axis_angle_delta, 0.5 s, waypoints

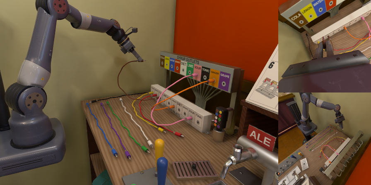R 621 208 1155, 64 -17 -75, -26 -97 0, 13. Base. Camera 164 -813 1335, 38 86 -32, 91 -41 0

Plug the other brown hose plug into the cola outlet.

position: 10.8 5.3 -2.6; rotation: 0.01 0.00 1.00 14.3; gripper: 0.0
base: 0.0 0.0 0.0
